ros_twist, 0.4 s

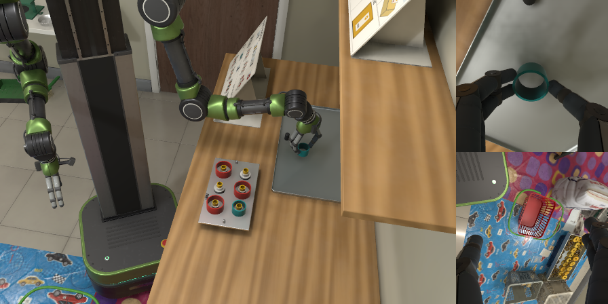R 173 -220 784, 34 0 -94, 94 0 34, 126, tips 0 -75 146, 12 74 147, -12 74 147. L 279 671 872, 1 0 -100, -8 100 0, 39, tips 0 28 145, 12 -28 147, -12 -28 147. Base. Camera 1271 18 2012, -66 23 -72, 31 95 3

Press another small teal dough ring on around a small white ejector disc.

right_twist: {linear: {x: 0.000, y: 0.000, z: 0.000}, angular: {x: 0.00, y: 0.00, z: 0.00}}
right_gripper: {position: 0.126}
right_thumb: {thumb_x: 0.000, thumb_y: 0.000, thumb_z: 0.000}
right_index: {index_x: 0.000, index_y: 0.000, index_z: 0.000}
right_middle: {middle_x: 0.000, middle_y: 0.000, middle_z: 0.000}
left_twist: {linear: {x: 0.035, y: -0.146, z: 0.119}, angular: {x: -0.01, y: 0.01, z: 0.11}}
left_gripper: {position: 0.024}
left_thumb: {thumb_x: 0.000, thumb_y: 0.000, thumb_z: 0.000}
left_index: {index_x: 0.000, index_y: 0.000, index_z: 0.000}
left_middle: {middle_x: 0.000, middle_y: 0.000, middle_z: 0.000}
cmd_vel: {linear: {x: 0.000, y: 0.000}, angular: {z: 0.000}}
